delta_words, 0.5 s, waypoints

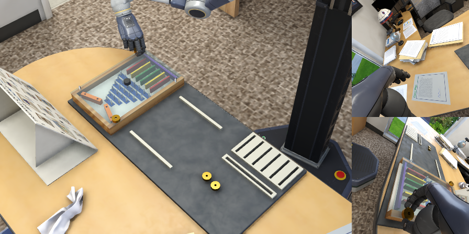R -185 1118 1296, 0 100 0, 44 0 -90, 20, tips 15 28 124, 24 64 125, 6 63 125, -10 40 64, -21 39 58. L 496 776 639, 0 100 0, 58 0 82, 96, tips 15 12 123, 21 -106 124, 4 -106 125, -13 -107 122, -28 -104 102. Base. Camera 1189, -3 76 65, 100 4 0

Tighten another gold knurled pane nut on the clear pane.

R down 1 near 1 cw 32 close 16t501511497i499494498m500495498r500500494l500500495 L right 0 tipaway 0 B500500500
